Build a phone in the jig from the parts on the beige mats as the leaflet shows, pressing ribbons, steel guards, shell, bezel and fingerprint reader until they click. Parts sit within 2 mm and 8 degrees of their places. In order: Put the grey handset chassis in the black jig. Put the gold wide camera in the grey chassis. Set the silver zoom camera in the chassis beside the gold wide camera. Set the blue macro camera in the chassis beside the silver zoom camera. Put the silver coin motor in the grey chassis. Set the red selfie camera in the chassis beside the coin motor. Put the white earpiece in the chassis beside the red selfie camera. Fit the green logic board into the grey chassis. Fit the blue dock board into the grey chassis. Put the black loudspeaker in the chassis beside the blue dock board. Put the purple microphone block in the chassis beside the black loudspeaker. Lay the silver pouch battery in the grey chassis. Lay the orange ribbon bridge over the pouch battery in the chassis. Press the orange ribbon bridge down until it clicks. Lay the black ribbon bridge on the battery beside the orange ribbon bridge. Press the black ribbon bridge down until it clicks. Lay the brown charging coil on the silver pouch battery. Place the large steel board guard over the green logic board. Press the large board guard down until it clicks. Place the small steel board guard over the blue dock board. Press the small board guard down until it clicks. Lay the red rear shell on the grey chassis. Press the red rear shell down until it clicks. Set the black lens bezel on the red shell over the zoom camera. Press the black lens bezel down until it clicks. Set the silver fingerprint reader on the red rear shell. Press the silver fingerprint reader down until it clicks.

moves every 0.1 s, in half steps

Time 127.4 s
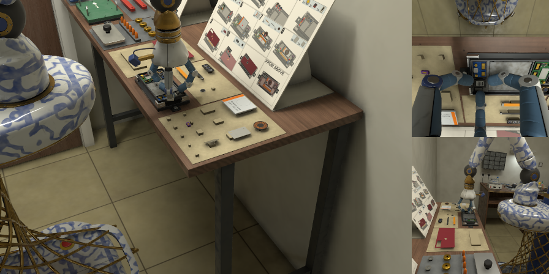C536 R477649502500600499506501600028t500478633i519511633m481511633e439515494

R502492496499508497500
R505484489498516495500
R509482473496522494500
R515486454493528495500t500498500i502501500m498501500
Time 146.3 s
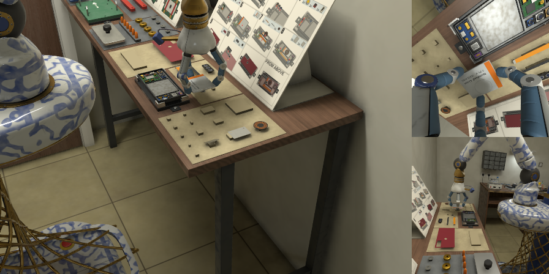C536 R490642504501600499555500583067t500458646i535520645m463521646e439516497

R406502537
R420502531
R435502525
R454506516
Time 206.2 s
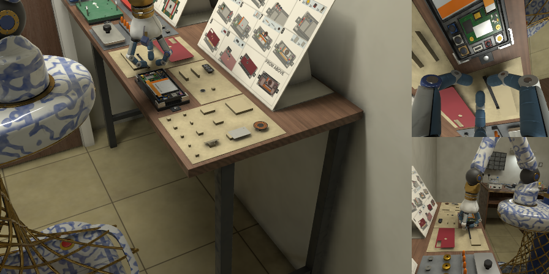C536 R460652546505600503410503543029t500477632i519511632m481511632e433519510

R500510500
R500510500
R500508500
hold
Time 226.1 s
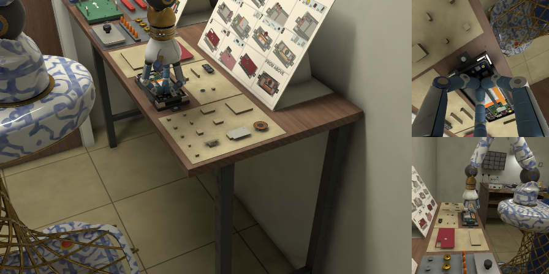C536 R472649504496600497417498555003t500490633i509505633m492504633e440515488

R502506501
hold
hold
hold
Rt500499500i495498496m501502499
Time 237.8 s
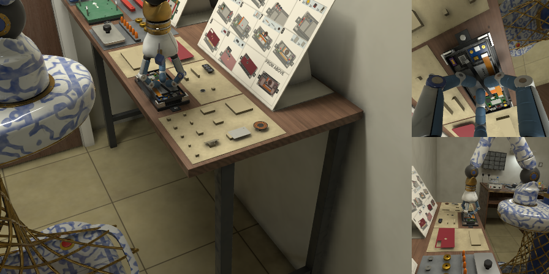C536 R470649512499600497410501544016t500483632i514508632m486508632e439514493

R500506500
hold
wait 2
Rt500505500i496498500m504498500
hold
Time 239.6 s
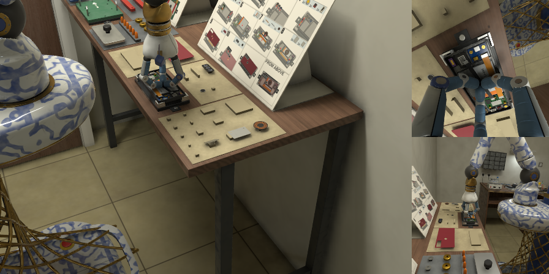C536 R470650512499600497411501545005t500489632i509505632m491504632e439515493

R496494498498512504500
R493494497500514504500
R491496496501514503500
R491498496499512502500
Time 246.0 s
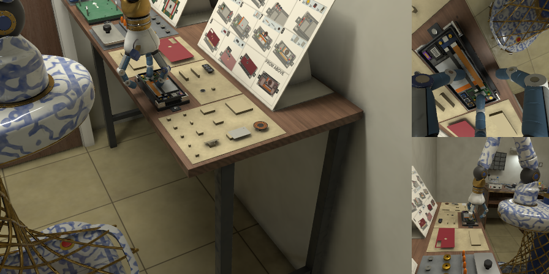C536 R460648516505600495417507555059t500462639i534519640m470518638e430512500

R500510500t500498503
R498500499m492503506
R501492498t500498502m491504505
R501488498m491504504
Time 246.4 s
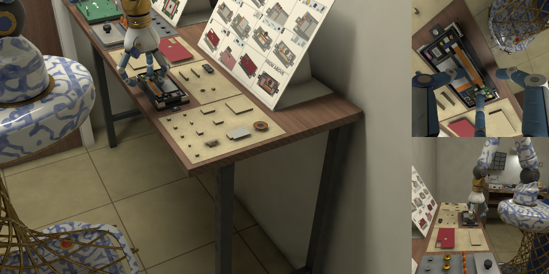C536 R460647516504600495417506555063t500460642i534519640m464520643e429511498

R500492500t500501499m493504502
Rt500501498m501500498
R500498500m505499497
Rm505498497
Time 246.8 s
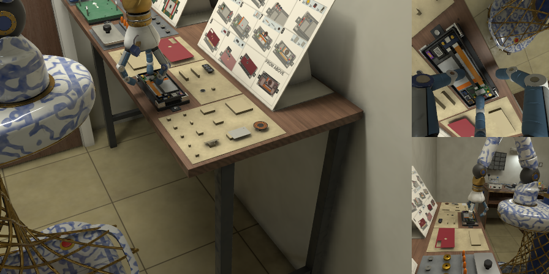C536 R460646516503600494417506555063t500461641i534519640m464520642e429511498

R500498500
R505492498500506500500
R512484492500516500500
R527482481500524500500
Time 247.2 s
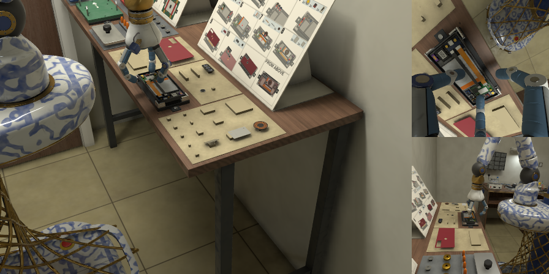C536 R462644515503600494421506561062t500461640i534519640m466520641e428510497

R546486469502528501500t500502498i497499497m503498497
R565492458502530501500t500506494i493496492m508496492
R578496448502532501500t500511494i496497498m505497497
R589498442503532499500t500504500i498498500
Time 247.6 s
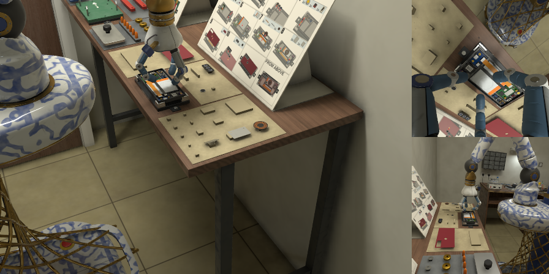C536 R476642506501600495437504577048t500470635i529516636m472516636e433511492

R594498437501530498500t500496503i499500498m500500498
R596498436501530498500t500498498i498499496m502499496
R596500436503532499500t500505495
R596500436503532499500t500503496i497498499m503498499e549532482
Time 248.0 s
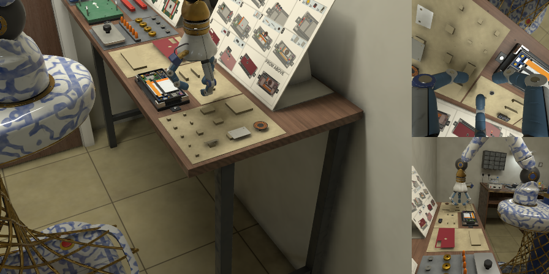C536 R496642493500600497456503590045t500470633i527515633m474515633e443516486

R598500437501532498500t500502499i497498500m503498500
R597502439501530498500t500501500i497498500
R595504438501530498500
R590506440501530498500t500502500
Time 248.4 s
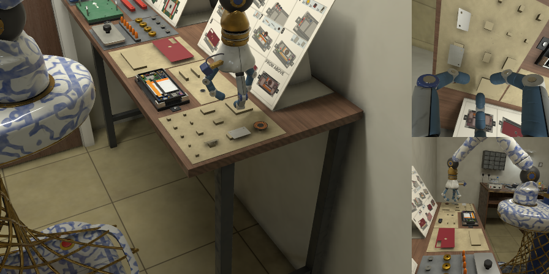C536 R516643480499600497477502597039t500471633i524513633m476514633e454525482

R583512446502532496500t500502500
R565522458502532496500
R547532470502530496500
R524534484501526498500
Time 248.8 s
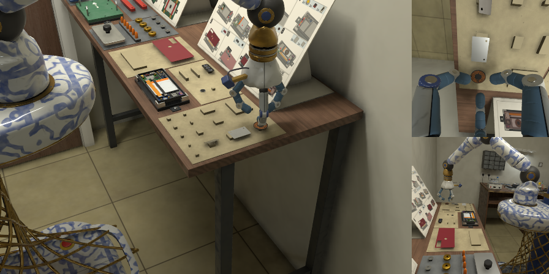C536 R529648472500600499499501600038t500473633i523513633m476514633e464535478

R509528493501520498500
R500516500501510498500
R499504502501504498500
hold
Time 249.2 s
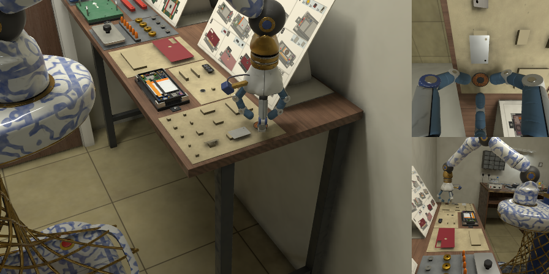C536 R529651471500600499507501600038t500473633i523513633m476514633e465538478

hold
R500500500
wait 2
R500504500
R500508500
R500512500
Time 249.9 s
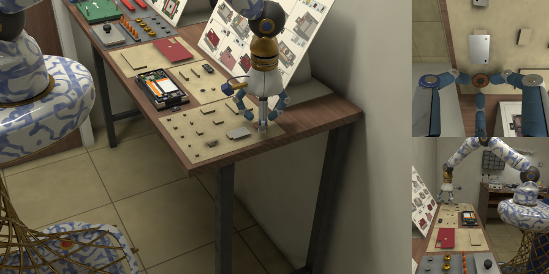C536 R529652471500600499507501600038t500473633i523513633m476514633e466538478

R500512500
R500510500
R500506500
hold
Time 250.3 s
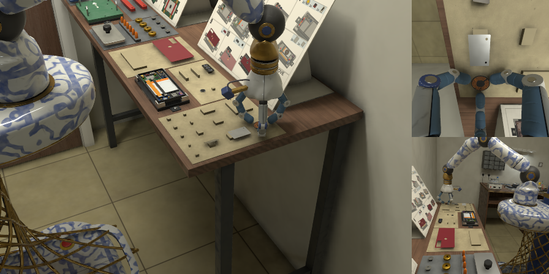C536 R529654471500600499507501600038t500473633i523513633m476514633e466539478

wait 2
Rt500505500i495498500m505497500
hold
Ri495497500m505497500
Rt500503500i495497500m505497500
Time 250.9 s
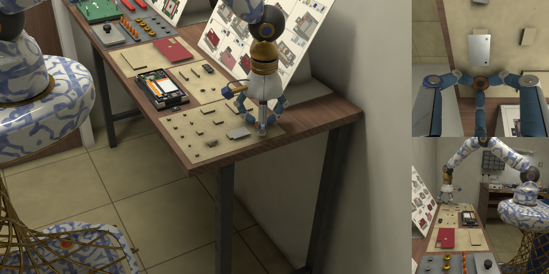C536 R529654471500600499507501600028t500478633i519511633m481511633e466539478

Rt500503500i496497500m505497500
Rt500500498i498499498m502499498
Ri497498497m503499497
hold
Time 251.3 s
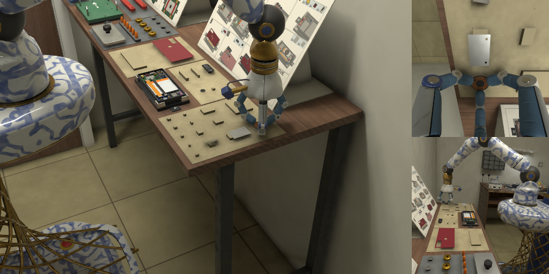C536 R529654471500600499507501600027t500477632i518510633m482510633e466539478

Ri498499498
Rm502499499
Ri498500499
hold
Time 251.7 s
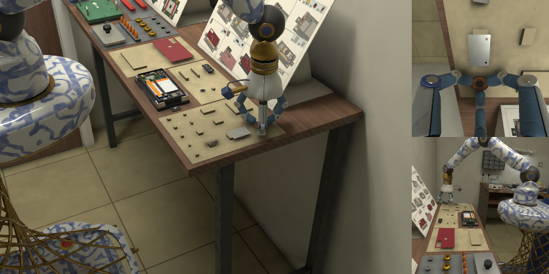C536 R529654471500600499507501600026t500477632i518510632m482510632e466539478

hold
R500498500t500501500m501498499
R500496500
R500488500
R497482501i498499499m503499499
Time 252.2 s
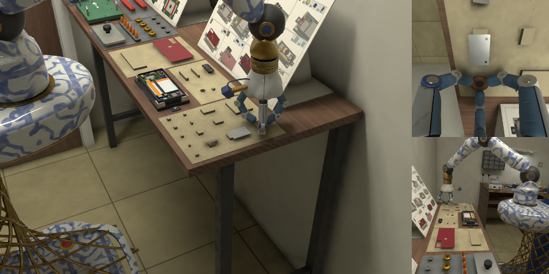C536 R530653471501600499507501600026t500477632i517510632m482509632e466539478

R490476509
R480474516
R465476526
R450482535
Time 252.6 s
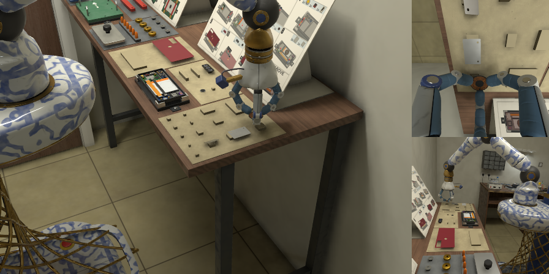C536 R525648474501600499507501600026t500477632i518510632m482509632e462533480

R437488547
R428492552
R421496558e458464537
R418498561
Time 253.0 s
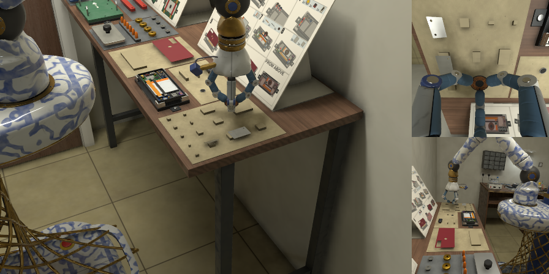C536 R511646485501600499507501600026t500477632i518510632m482509632e454525486

R417500563
R417500563
R417500563
R417500563
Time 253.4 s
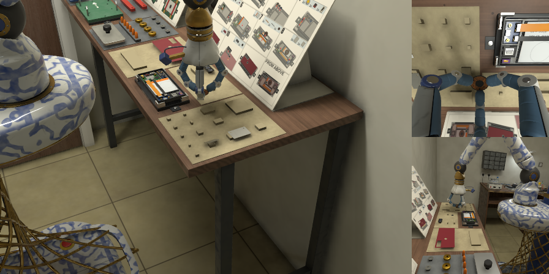C536 R493646498501600499507501600026t500477632i518510632m482509632e444518492

R421500560
R427500556
R438502545
R450504537
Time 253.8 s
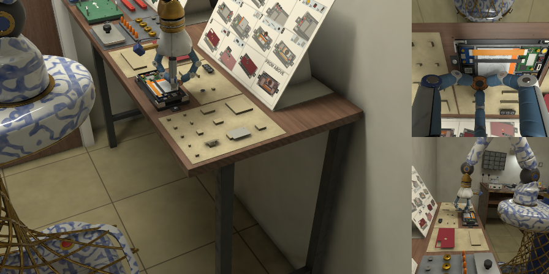C536 R478646510501600499507501600026t500477632i518510632m482509632e436515498

R467506527
R478508517
hold
hold
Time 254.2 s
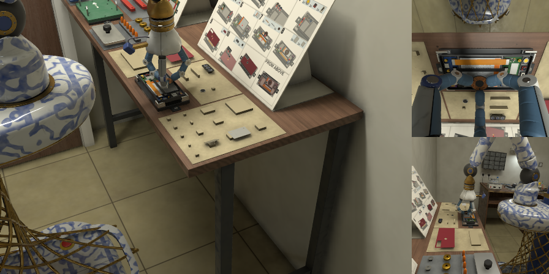C536 R473648514501600499507501600026t500477632i518510632m482509632e434514500

hold
hold
hold
R499504502
R497508501
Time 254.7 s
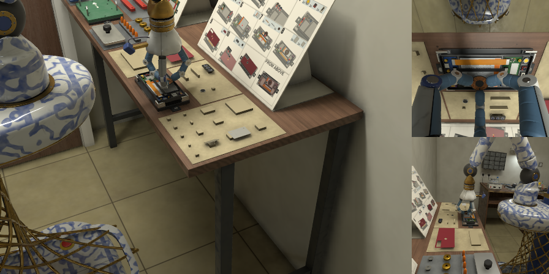C536 R473648514501600499507501600026t500477632i518510632m482509632e434515500

hold
R498504499
hold
hold
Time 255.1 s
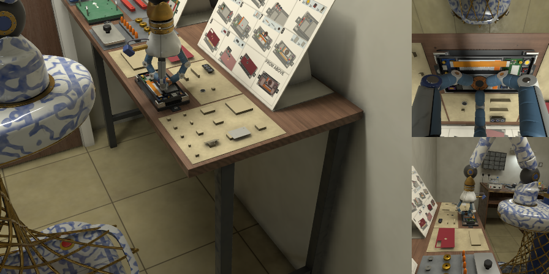C536 R472649514501600499507501600026t500477632i518510632m482509632e435515501

hold
Ri499500500m501499500
Rt500501500i499500500m501500500
Rt500499500i501501500m499501500
R500500500t500498500i502501500m498501500
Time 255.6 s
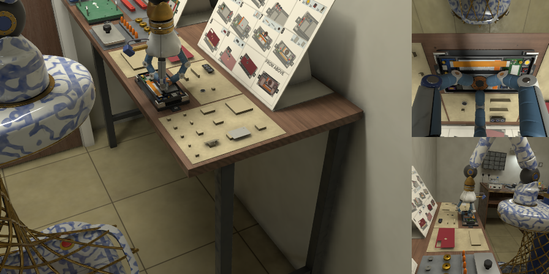C536 R472649514501600499507501600026t500477632i518510632m482509633e435515501

Rt500497500i503501500m497501500
Rt500495500i505503500m494503500
Rt500497500i505503500m495503500
hold
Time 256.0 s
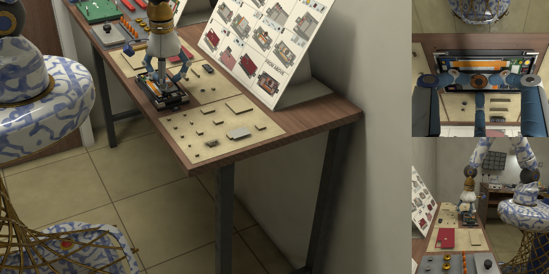C536 R472649514501600499507501600036t500472632i522512632m477512633e435515501

Rm499502500
hold
hold
hold
R503498503506498500500
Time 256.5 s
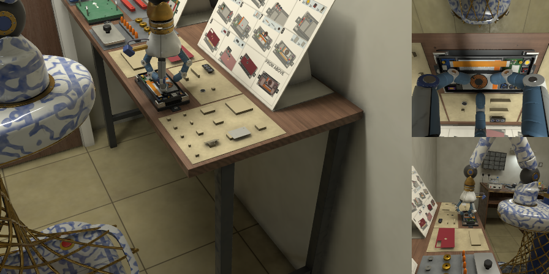C536 R472649514501600500507500600039t500472632i524514632m476514633e435515501

R504496506511498500500
R505498504513500499500
R502502501513500499500
R501504498509500499500
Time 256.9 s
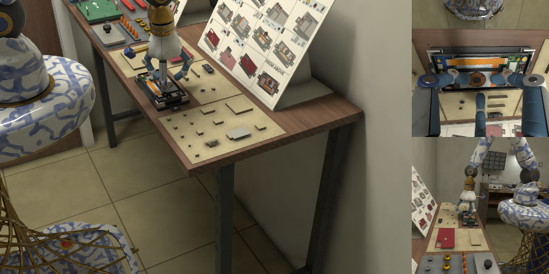C536 R473649515501600508506492599039t500472632i524514632m476514633e438515495

hold
R499500502
hold
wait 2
R499498502
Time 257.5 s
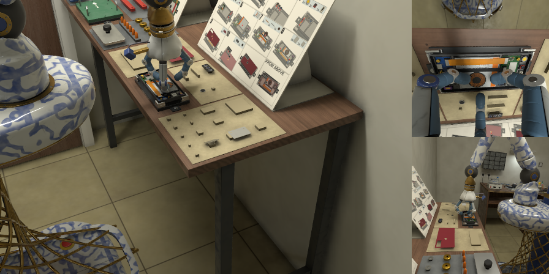C536 R473649515501600509506491599039t500472632i524514632m476514633e438515494

R500498504
R500500504
hold
R500498500
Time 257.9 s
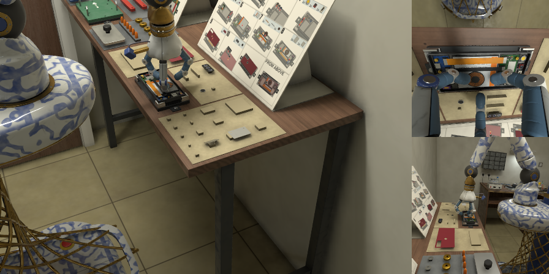C536 R473649516501600509506491599039t500472632i524514632m476514633e438515494

R500494500
R500490500
R498492495496500500500
R497498492488500502500
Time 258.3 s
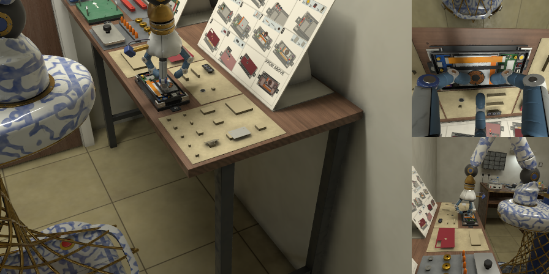C536 R473648515501600508506492599039t500472632i524514632m476514633e437514494

R497502492487500501500
R497502492487500501500
R498500495491500501500
R501500498
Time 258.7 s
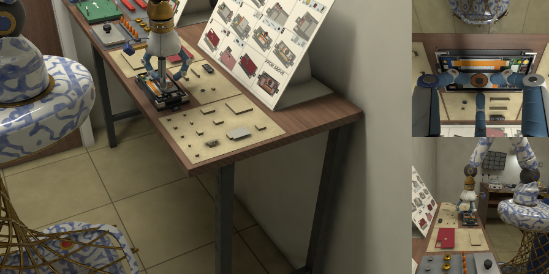C536 R472648514500600500506500600039t500472632i524514632m476514633e435514499

hold
hold
hold
R502502505506500500500
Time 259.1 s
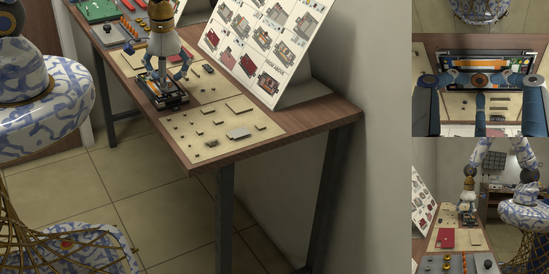C536 R473648514500600500506500600039t500472632i524514632m476514633e435515500

R503504508512500498500
R503504503513500499500
R502504501513500499500
R502502501509500499500
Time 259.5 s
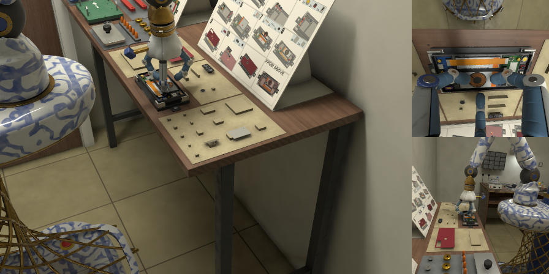C536 R473649515501600509506491599039t500472632i524514632m476514633e438515495

hold
hold
hold
R500500500
R499500502
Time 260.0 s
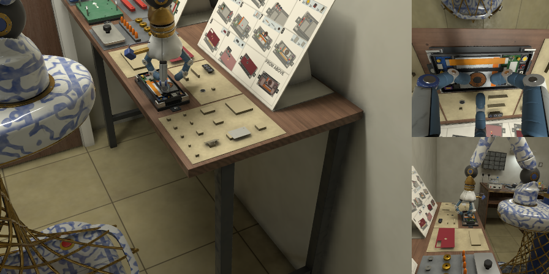C536 R473649515501600509506491599039t500472632i524514632m476514633e438515493

R500500504
R500500504
hold
R500498500
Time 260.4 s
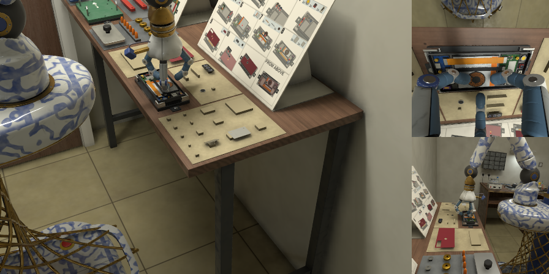C536 R473649516501600509506491599039t500472632i524514632m476514633e438515494

R500494500
R498490499
R498492495496500500500
R498498490489500500500
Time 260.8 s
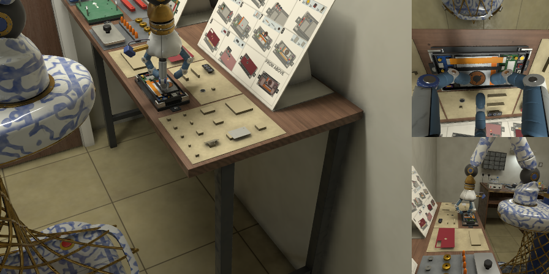C536 R473648515501600507506493600039t500472632i524514632m476514633e437514494

R497502492487500501500
R499502493487500501500
R500502496491500501500
R501500498496500500500
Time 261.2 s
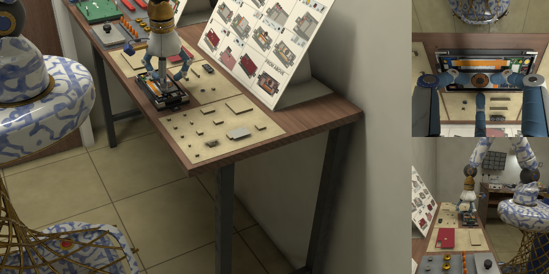C536 R473648514500600500506500600039t500472632i524514632m476514633e435515499

hold
hold
hold
R500500504504500500500
R502502510512500498500
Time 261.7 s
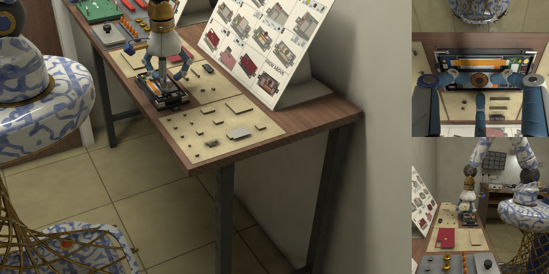C536 R473648514500600502506498600039t500472632i524514632m476514633e435515499

R503504508515500500500
R503504503513500499500
R500504500509500499500
hold
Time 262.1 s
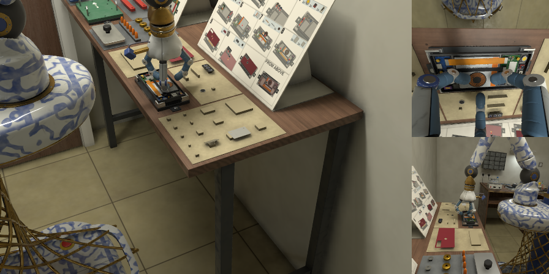C536 R473649515501600509506491599039t500472632i524514632m476514633e438515494

R500500500
hold
hold
R499500502
R498500504
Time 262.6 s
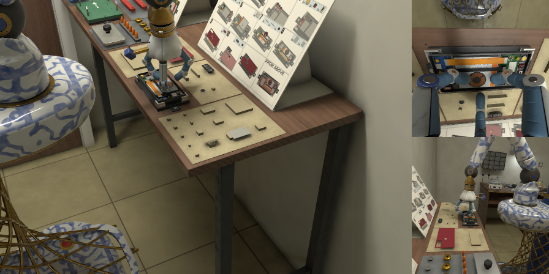C536 R473649516501600509506490599039t500472632i524514632m476514633e438515493

hold
R500498500
R500492500e491496507
R500490500
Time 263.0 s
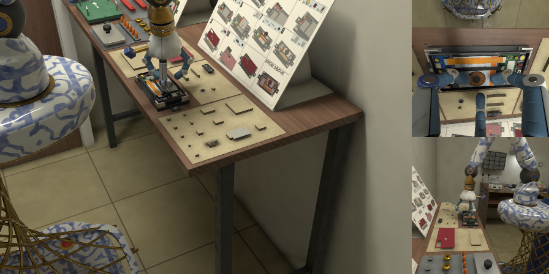C536 R473648516501600510506490599039t500472632i524514632m476514633e438514494

R500494496494500500500
R498500490488500502500
R497502492487500501500
R497502492487500501500
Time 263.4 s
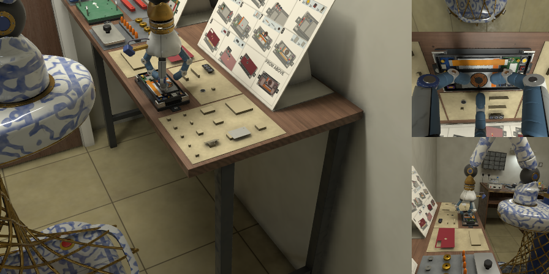C536 R472648514500600502506498600039t500472632i524514632m476514633e435514498

R500500496489500500500
hold
hold
hold
hold
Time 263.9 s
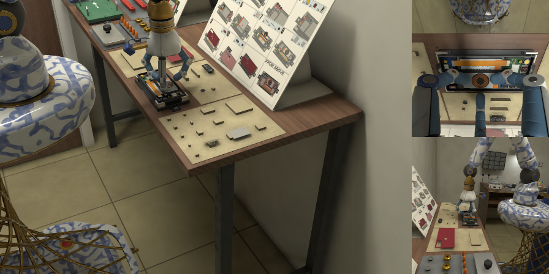C536 R473648514500600499507501600039t500472632i524514632m476514633e434515501

R503490497m499500500
R508482490
R521482476
R533488462
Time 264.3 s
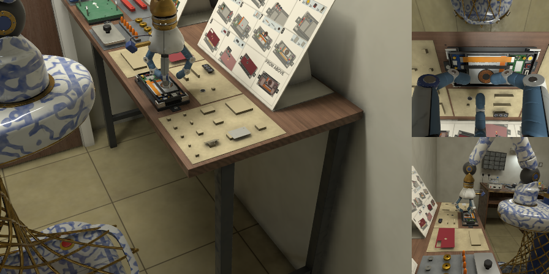C536 R475645510500600499507501600040t500472632i524514632m476514633e434514499

R549492447
R559494436
R567496428
R571498424
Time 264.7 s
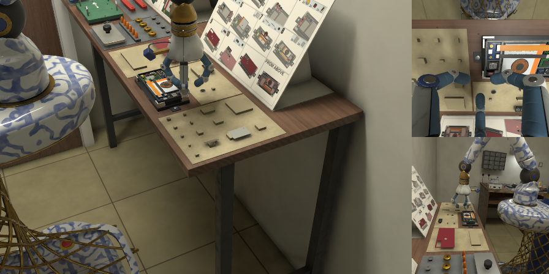C536 R488644497500600499506501600040t500472632i524514632m476514633e440515492

R572500422
R570500421
R572500422
R572502422
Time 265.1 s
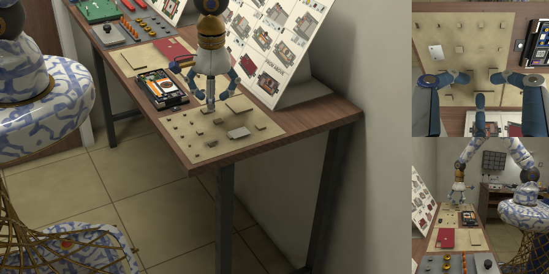C536 R503644480500600499506501600040t500472632i524514632m476514633e449520484

R570504426
R564508431501500498500
R551516446e533534477
R537522459
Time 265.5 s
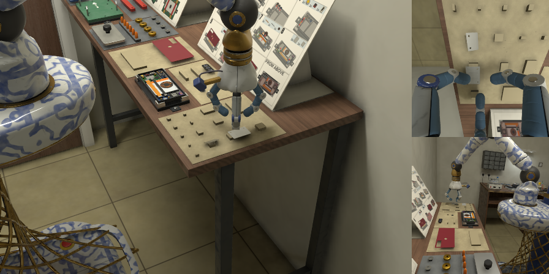C536 R516647467500600500506500600040t500472632i524514632m476514633e457527477

R523524477
R509524489
hold
R499504502
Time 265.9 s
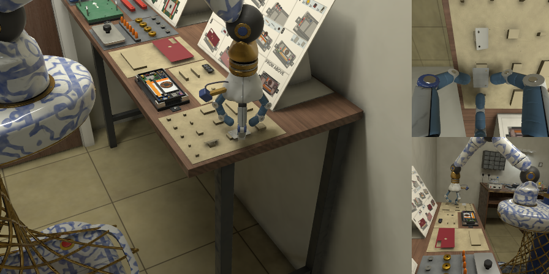C536 R518651465500600499506501600040t500472632i524514632m476514633e460531475

hold
hold
R500500500
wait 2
R500504500
R500508500
